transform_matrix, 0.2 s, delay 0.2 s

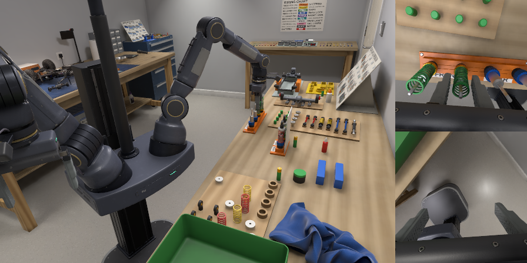R 310 -378 255, 0 1 -100, -39 -92 -1, 110. L 195 638 84, 0 0 -100, 31 -95 0, 34. Base. Camera 854 -449 589, -64 62 -45, 72 69 -7
right matrix: 0.922 -0.386 0.002 0.310 -0.386 -0.922 0.007 -0.378 -0.001 -0.007 -1.000 0.255; gripper: 0.110
left matrix: 0.952 0.305 0.002 0.195 0.305 -0.952 0.003 0.638 0.003 -0.002 -1.000 0.084; gripper: 0.034
base: 0.000 0.000 0.000

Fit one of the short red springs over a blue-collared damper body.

right matrix: 0.922 -0.386 0.002 0.310 -0.386 -0.922 0.008 -0.378 -0.001 -0.008 -1.000 0.255
left matrix: 0.952 0.305 0.003 0.196 0.305 -0.952 0.004 0.639 0.004 -0.003 -1.000 0.098
